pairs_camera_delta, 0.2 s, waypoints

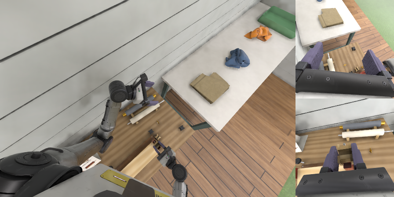R 61 290 647, -60 -51 62, 76 -61 24, 31. L 24 -25 535, 87 3 49, 17 92 -36, 94. Base. Camera 1001, 0 -36 -93

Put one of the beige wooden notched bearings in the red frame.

R: position x=+0 y=+4 z=+10 rotation rx=+0.0 ry=+0.1 rz=+0.0 grip=-6 | L: position x=+0 y=+0 z=+0 | base forward=+0 left=+0 turn_left=+0.0
